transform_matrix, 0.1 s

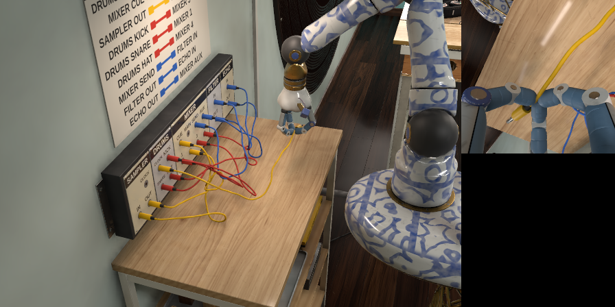R 417 -117 129, 1 -1 -100, 100 6 1, 0, tips 0 -11 133, 7 4 132, -4 4 133. Base. Camera 90 1079 896, 33 -76 -56, -93 -37 -5
matrix: -0.065 0.998 0.011 0.417 0.998 0.065 -0.014 -0.117 -0.015 0.010 -1.000 0.129; gripper: 0.000; thumb: 0.000 -0.011 0.133; index: 0.007 0.004 0.132; middle: -0.004 0.004 0.133
base: 0.000 0.000 0.000

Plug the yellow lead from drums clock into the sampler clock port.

matrix: -0.164 0.986 0.007 0.399 0.986 0.164 -0.020 -0.090 -0.021 0.003 -1.000 0.157; thumb: 0.000 -0.004 0.129; index: 0.000 0.000 0.127; middle: 0.004 -0.003 0.126
